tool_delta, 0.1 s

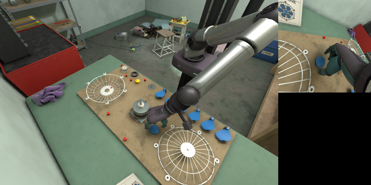R 60 574 273, 0 100 0, -100 0 -9, 43, tips 15 7 125, 15 86 126, 6 44 74, -10 40 66, -22 39 60. Base. Camera 626, -2 76 65, 100 3 0

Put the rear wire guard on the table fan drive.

R498502516500500500499t500500500i500500500m500500500r500500500l500500500 B500500500
